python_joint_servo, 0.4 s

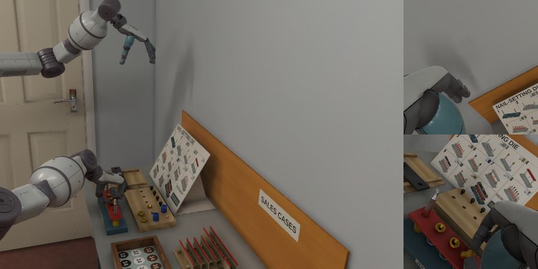R joints 39 56 -53 119 24 -59 49, 582 -210 76, 5 1 -100, 98 22 5, 4, tips 26 40 133, 27 73 135, 9 56 79. L joints 93 29 -47 90 50 -103 41, 800 131 587, 0 0 -100, -100 0 0, 119, tips 22 14 152, 30 -130 154, 6 -130 154. Torso joints 547. Base. Camera 236 -1608 888, 44 83 -34, 89 -45 5
right.servo_j([0.676, 0.977, -0.929, 2.086, 0.423, -1.031, 0.860])
right.gripper.move(0.004)
right.move_thumb(0.026, 0.040, 0.133)
right.move_index(0.027, 0.073, 0.135)
right.move_middle(0.009, 0.056, 0.079)
left.servo_j([1.626, 0.498, -0.814, 1.568, 0.867, -1.799, 0.713])
left.gripper.move(0.119)
left.move_thumb(0.022, 0.014, 0.152)
left.move_index(0.030, -0.130, 0.154)
left.move_middle(0.006, -0.130, 0.154)
torso.move(0.547)
base.move(0.000, 0.000, 0.000)

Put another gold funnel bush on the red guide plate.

right.servo_j([0.677, 0.971, -0.930, 2.080, 0.421, -1.031, 0.858])
right.gripper.move(0.000)
right.move_thumb(0.027, 0.054, 0.127)
right.move_index(0.030, 0.060, 0.128)
left.servo_j([1.625, 0.498, -0.814, 1.567, 0.867, -1.798, 0.713])
